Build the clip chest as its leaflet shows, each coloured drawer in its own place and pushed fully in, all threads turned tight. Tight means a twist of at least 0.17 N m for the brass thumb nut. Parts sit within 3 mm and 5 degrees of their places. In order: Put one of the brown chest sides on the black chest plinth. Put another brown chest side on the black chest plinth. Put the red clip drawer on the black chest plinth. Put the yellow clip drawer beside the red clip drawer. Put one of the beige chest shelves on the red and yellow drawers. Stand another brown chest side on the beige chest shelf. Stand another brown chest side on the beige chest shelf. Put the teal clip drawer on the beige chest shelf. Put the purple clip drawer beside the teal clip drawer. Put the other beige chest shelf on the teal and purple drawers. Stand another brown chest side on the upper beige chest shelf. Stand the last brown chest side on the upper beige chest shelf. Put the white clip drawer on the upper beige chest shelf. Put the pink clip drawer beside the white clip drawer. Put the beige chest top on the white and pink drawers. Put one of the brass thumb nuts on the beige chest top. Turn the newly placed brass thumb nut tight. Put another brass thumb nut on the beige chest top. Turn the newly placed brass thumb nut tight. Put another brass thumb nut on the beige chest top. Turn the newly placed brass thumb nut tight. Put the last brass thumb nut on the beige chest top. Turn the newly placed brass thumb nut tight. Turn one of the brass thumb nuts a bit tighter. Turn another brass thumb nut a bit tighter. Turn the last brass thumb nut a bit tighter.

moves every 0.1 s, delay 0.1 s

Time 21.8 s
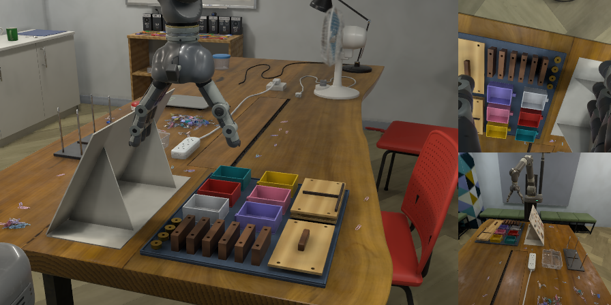C520 R482580487500600500402500517152t500408676i530590678m500590678r470590678e430473412

hold
R500497500
R500490500e500491500
R500484500e500482501
R500482500e501480501
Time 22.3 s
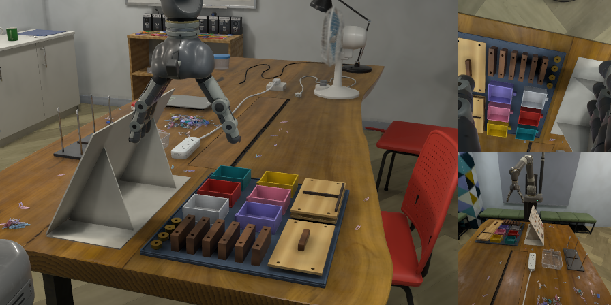C520 R482576487500600500402500517152t500408676i530590678m500590678r470590678e430469412

R500488500e501486500
R500495500
hold
hold
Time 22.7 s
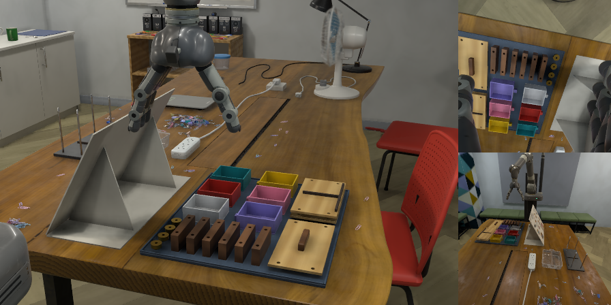C520 R482573487500600500402500517152t500408676i530590678m500590678r470590678e431466412

hold
R500499500
R499499500500501500500
R493499498500503500500
R485498495501507500500
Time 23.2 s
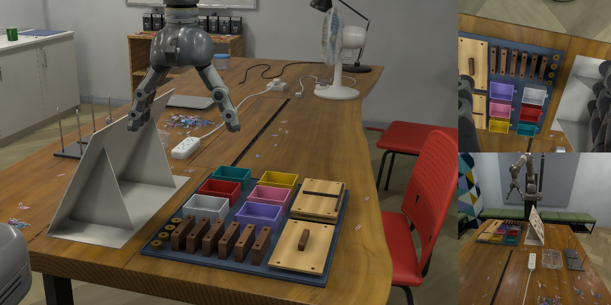C520 R481573487500600500402500519152t500408676i530590678m500590678r470590678e430465411

R473496490502513499500
R462493487502518499500
R454493485501521500500
R452494484499523501500
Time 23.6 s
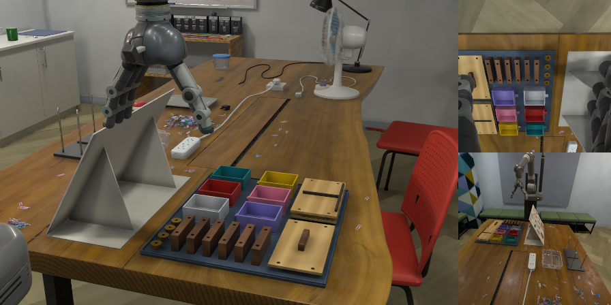C520 R465570482502600503410500544152t500408676i530590678m500590678r470590678e421461401

R452495484498523502500
R451495485498523502500
R450496484498523501500
R451498484499523501500
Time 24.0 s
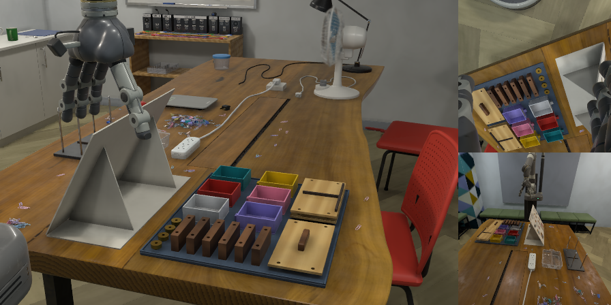C520 R444568475501600500432500573152t500408676i530590678m500590678r470590678e413459389

R451499484500524501500
R451499484500524501500
R450500484500523500500
R451501485500523498500
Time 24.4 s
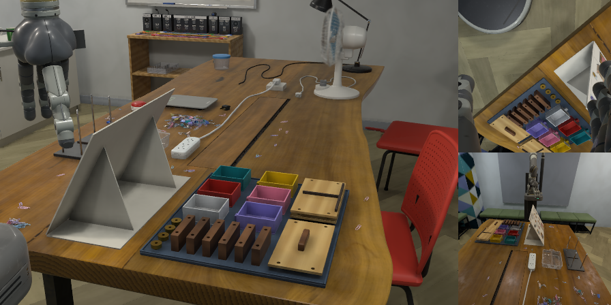C520 R421568467502600501462500593152t500408676i530590678m500590678r470590678e407459377

R453501485501522494500
R456501486502520490500
R457502487502519486500
R460503489501518485500
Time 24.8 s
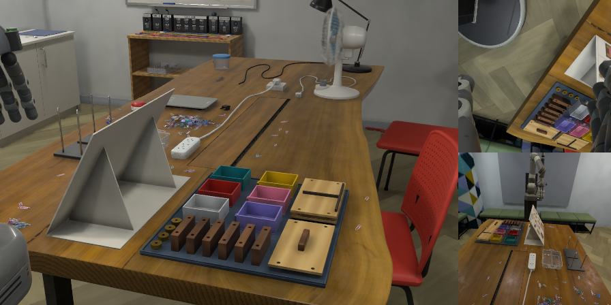C520 R402569461518598501494500600152t500408676i530590678m500590678r470590678e404460372

R463504490499517485500
R467503491499515486500
R475503494499511489500
R485502496499507493500
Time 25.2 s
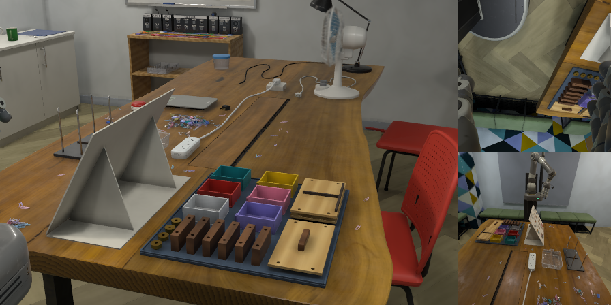C520 R388570457538592494516500599152t500408676i530590678m500590678r470590678e405459385

R493501498499503497500
hold
hold
hold
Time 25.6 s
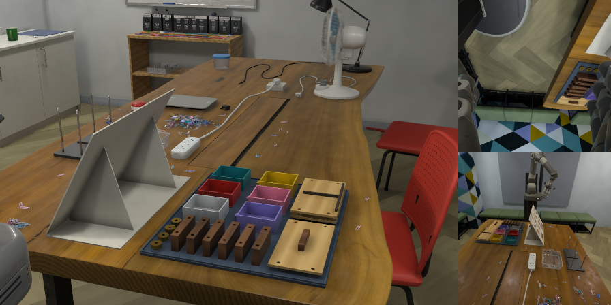C520 R386570457540591493519500598152t500408676i530590678m500590678r470590678e405459389

hold
B504500505
B510500514
B518500524
B526501534
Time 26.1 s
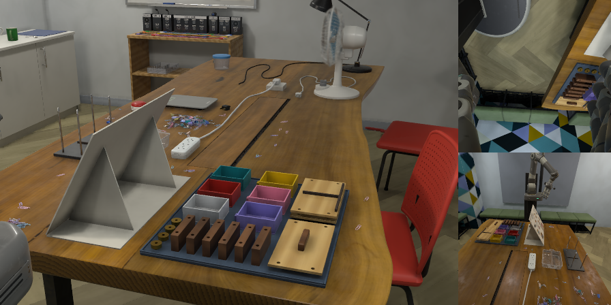C520 R384570459540591494516500599152t500408676i530590678m500590678r470590678e405459393

R499500500 B534501545
B540502552
B545502560
B550503566
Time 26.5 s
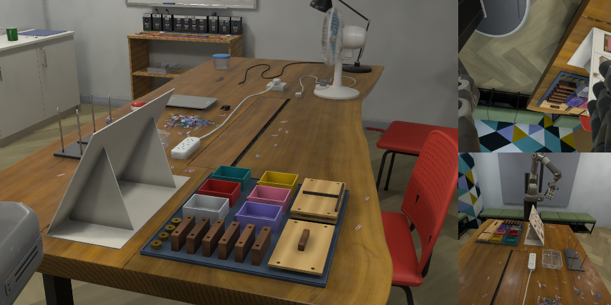C520 R375570468540591499504500600152t500408676i530590678m500590678r470590678e403459404

B554504572
B557504575
B559504575
B560504577
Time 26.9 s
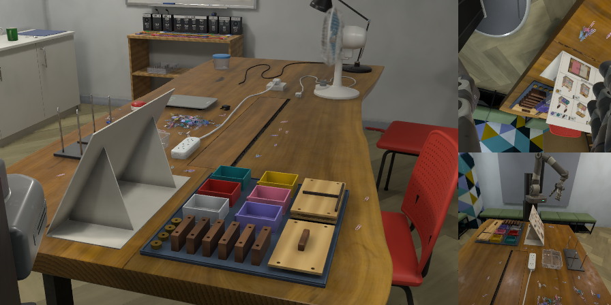C520 R352570484540591508479500598152t500408676i530590678m500590678r470590678e395459431

B559504577
B557504574
B554504571
B550504566
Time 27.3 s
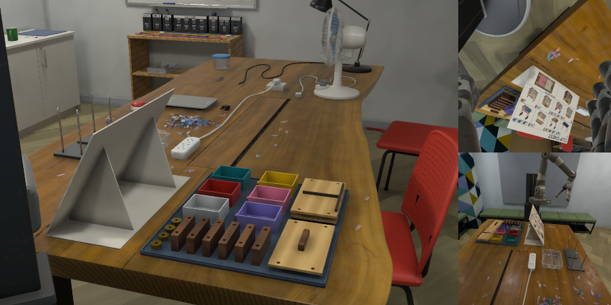C520 R328570493537591517457500590152t500408676i530590678m500590678r470590678e382459452

B546503559
B540502550
B533502543
B527502535
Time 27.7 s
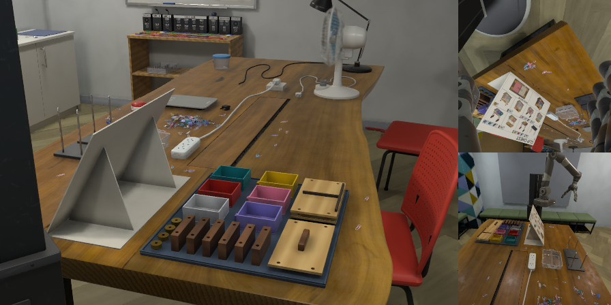C520 R308570497533591524442500581152t500408676i530590678m500590678r470590678e370459464

B520501524
R500500501 B511501513
hold
hold
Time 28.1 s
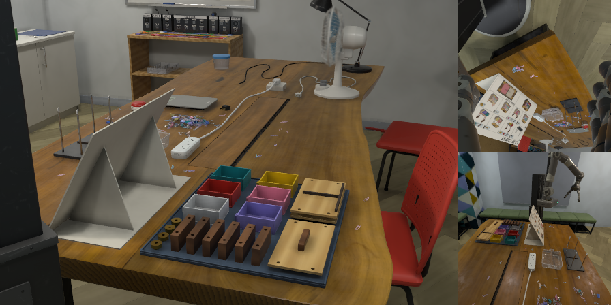C520 R301570497532591526437500577152t500408676i530590678m500590678r470590678e365459468

hold
R500500501
hold
hold
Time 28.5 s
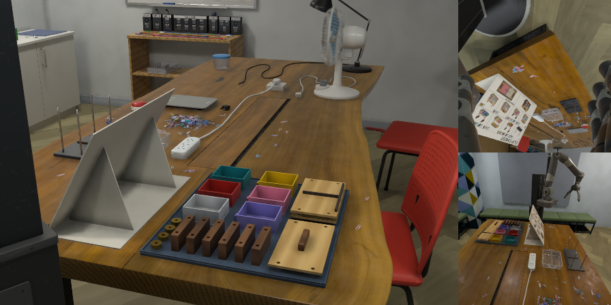C520 R301570497531591526437500577152t500408676i530590678m500590678r470590678e365459468

B500500499
B502500493
B504500484
B507500474
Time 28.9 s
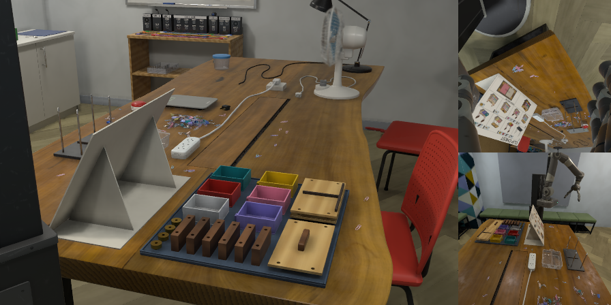C520 R301570498532591526437500578152t500408676i530590678m500590678r470590678e365459469

B509500465
R500500501 B511500456
B514499448
B516499441
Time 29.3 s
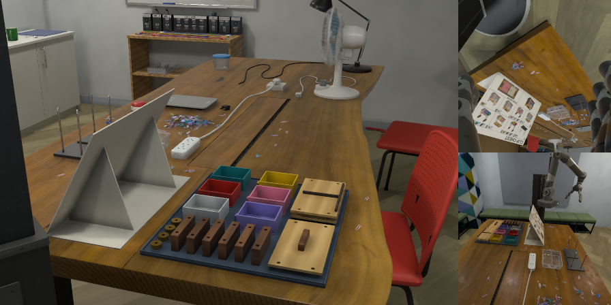C520 R304570511534591522446500584152t500408676i530590678m500590678r470590678e364459475

B517499435
R501500501 B519499429
B521498424
B521498420
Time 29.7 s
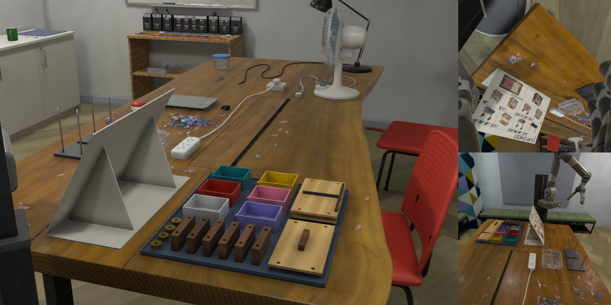C520 R312570532538591515464500593152t500408676i530590678m500590678r470590678e364459485

B522498418
B522498418
B522498418
B522498419
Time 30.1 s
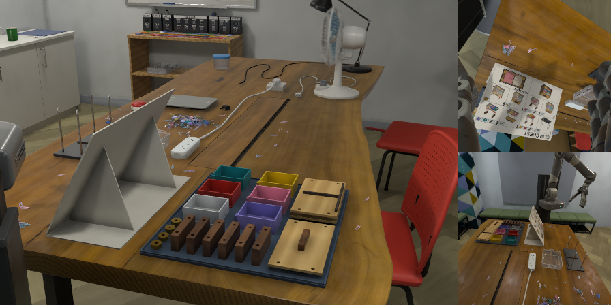C520 R325570553540591506485500599152t500408676i530590678m500590678r470590678e365459495

B521498422
B520498426
B518498431
B517498437
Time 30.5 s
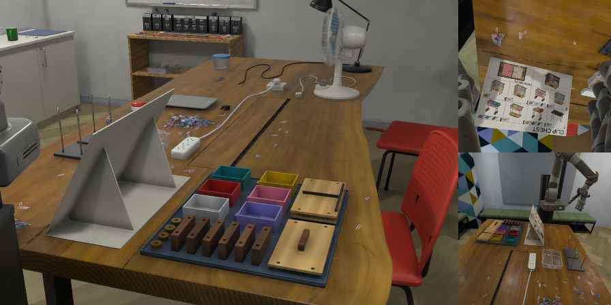C520 R347570573540591495511500599152t500408676i530590678m500590678r470590678e371459508

B516499445
B514499453
R499500499 B511499460
B508499468
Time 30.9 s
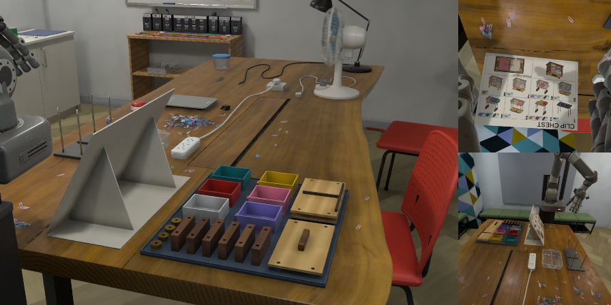C520 R361570583539591489526500597152t500408676i530590678m500590678r470590678e374459513

B506499478
B504499487
R499500500
hold
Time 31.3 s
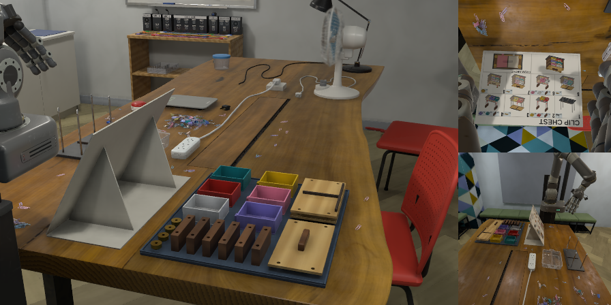C520 R369570586538591486533500594152t500408676i530590678m500590678r470590678e377459516

hold
hold
B500500500
Ri500504499r500504499
Ri500514494r500514494
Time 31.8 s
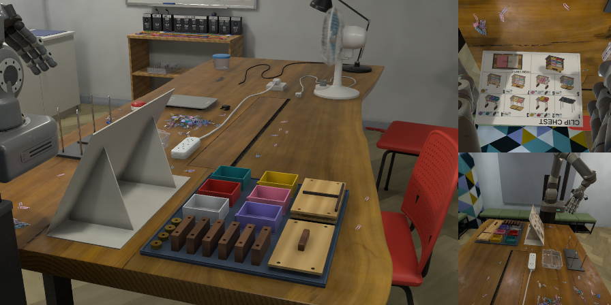C520 R368570586538591487533500594152t500408676i530590678m500590678r470590678e377459516

Ri500522488r500522488
Ri500522487r500522487
Ri500517489r500517489
Ri500514489r500514489
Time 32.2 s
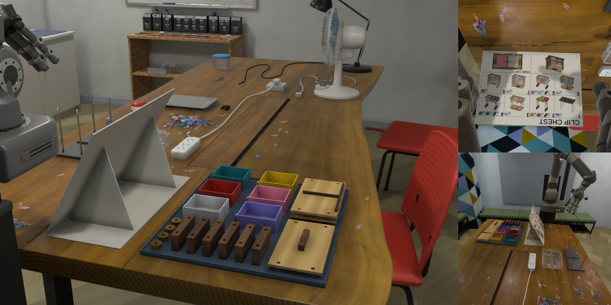C520 R368570586538591487533500594152t500407676i530613667m500590678r470613667e377459516

Ri500509492r500509492
Rr500505496
Rt500502500i500505495m500499500r500505495
R505500500t500510500m500490500
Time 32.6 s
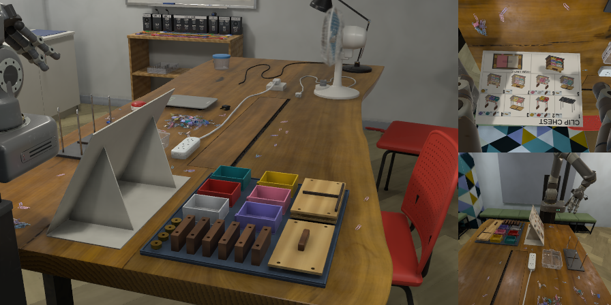C520 R368570586538591487533500594152t500407676i530619662m500590678r470621660e377459516

R513500500500500501500t500512500m500488500
R526499499501500503500t500511500m500489500
R540499498502500504500t500509499m500490499
R550499497502500505500t500508499m500490499
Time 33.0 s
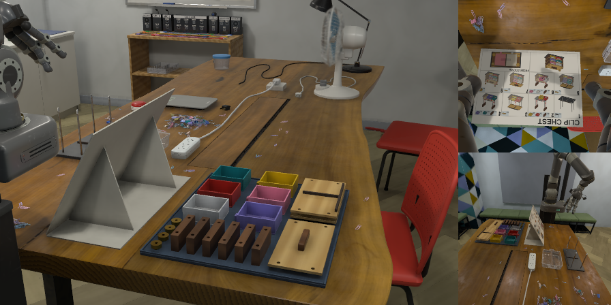C520 R377570586536593487533500594134t500420676i530619662m500577679r470624657e375459509

R554499497502500505500t500507500m500496500
R555499497502500505500t500505500i500505495
R555500495502500506500t500502501i500504497m500489501r500498502
R555500494502500506500t500500499i500505495m500497500r500500501
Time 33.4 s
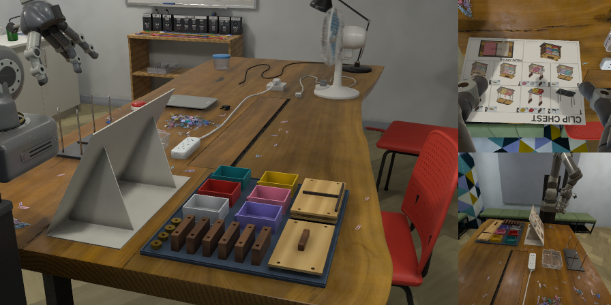C520 R400570585527596490533501594121t500427676i530619662m500572678r470625657e374459503

R555500493503500505500t500502500
R554500492503500505500t500507500i500502498m500494500r500499501
R554500490502500505500t500502500i500502498m500502500r500500499
R555500488502500506500r500500499
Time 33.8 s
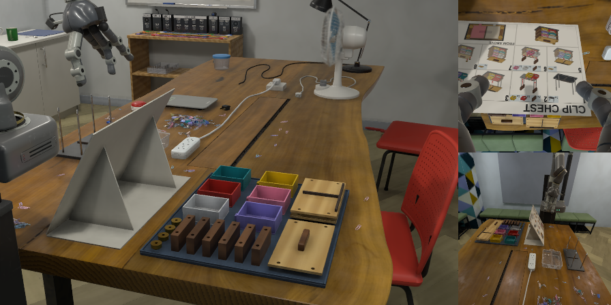C520 R421570582519598493533500594115t500428676i530624658m500566678r470624657e376459504

R554500487503500506500
R553501484503500506500r500501499
R553502482503500507500r500500501
R552504481503500507500
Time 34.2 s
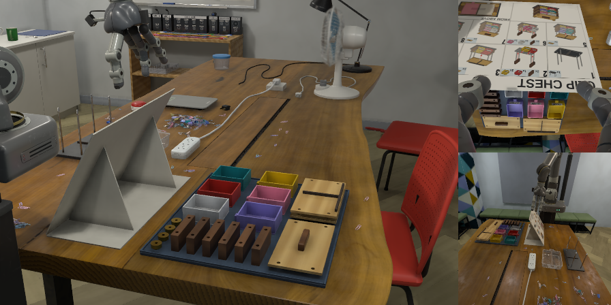C520 R445570576508600497532500595115t500429676i530625657m500568679r470624657e382459510

R550507478502500507500r500500501
R546514476502500507500
R544522475503500507500
R540527473503500507500
